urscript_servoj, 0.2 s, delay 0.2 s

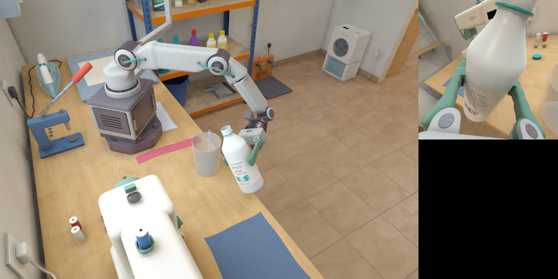R joints -5 84 59 -71 94 -4, 464 -163 146, -22 -96 -14, -82 26 -51, 77. Camera 547 -769 768, -21 72 -67, 96 28 0
servoj([-0.0898, 1.4678, 1.0354, -1.2318, 1.6375, -0.0635])
rq_move(59)

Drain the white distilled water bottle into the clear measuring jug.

servoj([-0.1068, 1.4910, 1.0014, -1.2201, 1.6805, 0.2081])
rq_move(83)
